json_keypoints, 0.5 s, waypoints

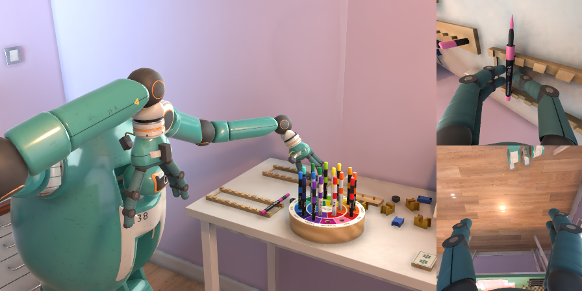R 303 -189 334, 0 0 -100, 18 98 -1, 126, tips 0 -75 146, 12 74 147, -12 74 147. L 359 748 25, 53 7 -84, -84 17 -52, 10, tips 0 14 146, 12 -14 147, -12 -13 147. Base. Camera 829 -924 764, -44 84 -33, 89 45 -5
{"right": {"points": [302.8, -188.3, 454.2, 289.6, -260.8, 334.6, 315.5, -117.0, 333.8], "thumb": [0.0, -74.9, 145.6], "index": [11.5, 73.6, 146.7], "middle": [-11.5, 73.6, 146.7]}, "left": {"points": [294.9, 738.8, 125.9, 346.4, 750.0, 17.0, 371.6, 745.0, 32.6], "thumb": [0.0, 13.9, 145.5], "index": [11.5, -13.5, 146.5], "middle": [-11.5, -13.1, 146.7]}, "base": [0.0, 0.0, 0.000]}

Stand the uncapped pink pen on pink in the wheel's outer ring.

{"right": {"points": [302.8, -187.9, 454.4, 289.5, -260.6, 334.9, 315.2, -116.8, 333.9]}, "left": {"points": [294.7, 738.4, 138.1, 350.6, 749.0, 32.0, 367.4, 745.9, 42.4], "thumb": [0.0, 6.9, 142.8], "index": [11.5, -9.2, 144.9], "middle": [-11.5, -8.3, 145.0]}, "base": [0.2, -0.1, 0.000]}
